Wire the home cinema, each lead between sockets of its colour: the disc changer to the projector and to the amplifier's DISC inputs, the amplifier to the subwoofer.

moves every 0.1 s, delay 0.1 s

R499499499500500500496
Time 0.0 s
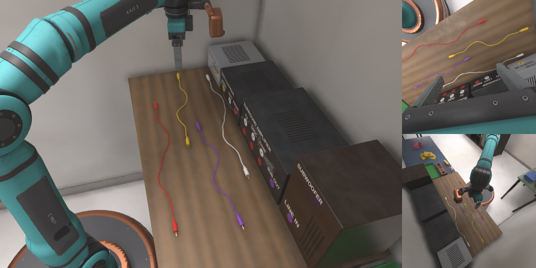C547 R484631459500600500499500600110

R500501498500498499500
R502506497500494497494
R504513495501488495500
R506519494501483493493
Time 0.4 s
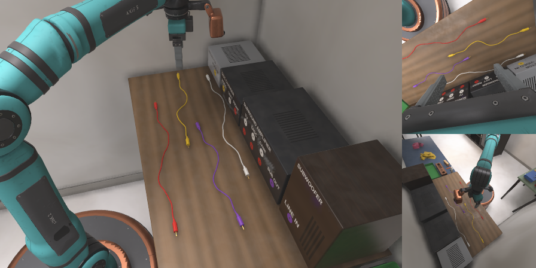C547 R484632458501600500496500600100

R508523492502480492500
R509526492502477491492
R510528492503476490500
R509528492503476490493
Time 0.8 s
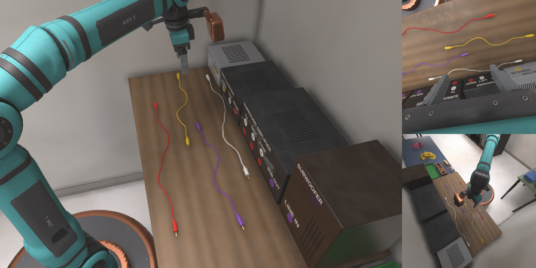C547 R487640457509600502475500597085

R509527492504476490500
R509527493505476490493
R509528493506476491500
R509527493506476491493
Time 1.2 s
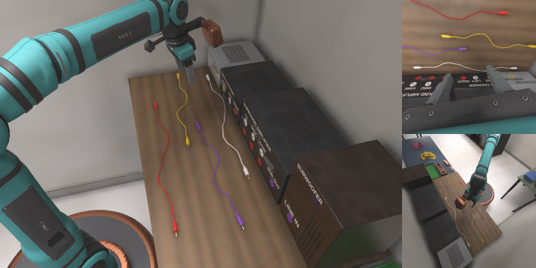C547 R490649455518598510451500587071

R508528493507476492500
R508527494507476492493
R508527494508476492500
R508527494508476493493
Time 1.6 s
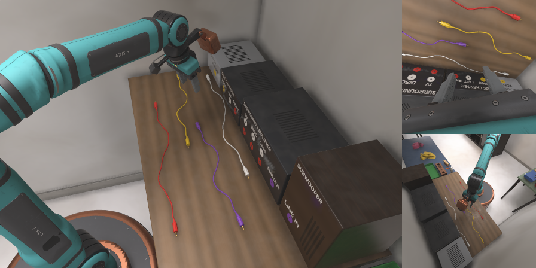C547 R493657453522595521431500572057

R507528494508476493500
R507527494508476494494
R506528494509476495500
R506528495509476496493
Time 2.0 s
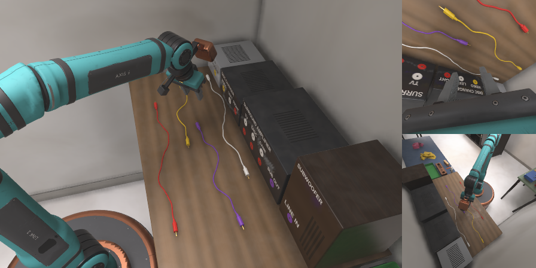C547 R495666451521591534415500552044

R505529495510476496500
R505528496510476496494
R504529496510476497500
R504529496510476498496
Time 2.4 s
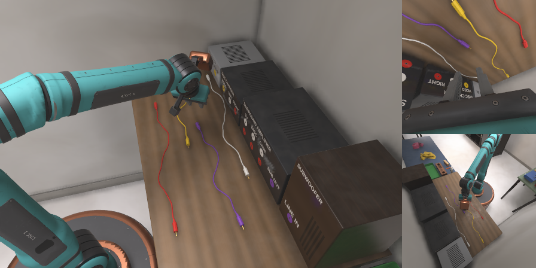C547 R497675450514587548404500529031

R503531498510476498500
R502531499510476499500
R501529501509478499500
R500525503508482500500
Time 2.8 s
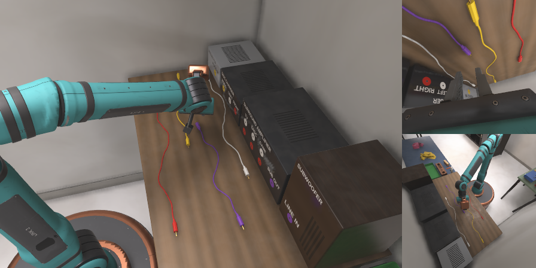C547 R498685450502581559400500504027

R499518503506487500500
R499510502
hold
hold
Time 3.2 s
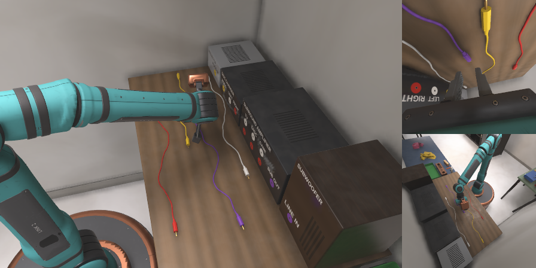C547 R498691451494577563400500490027

hold
R499499499
hold
hold
hold
R498498499
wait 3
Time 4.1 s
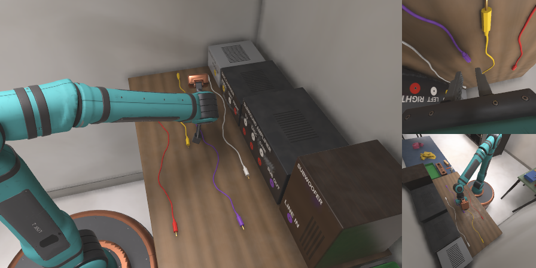C547 R498691451494577563401500490027

R499500499
R499507501
R499516503500501500500
R499522505
R499524505500502500500
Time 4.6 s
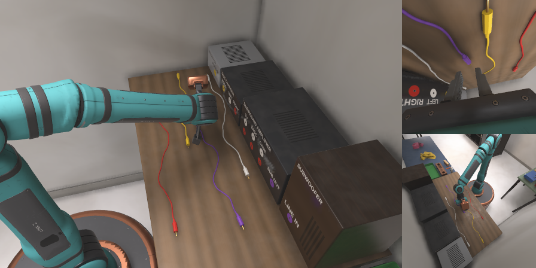C547 R498693451494577563400500490027

R499522503
R499518501
R499512499
hold
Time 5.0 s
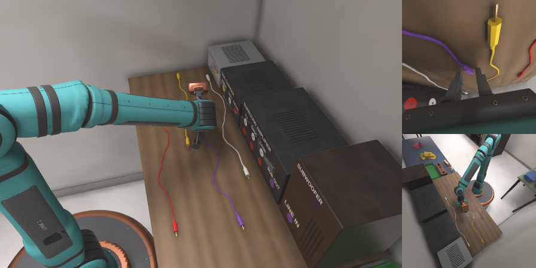C547 R498700452495577563400500492027

R499502499
hold
hold
R499499499500500500473
hold
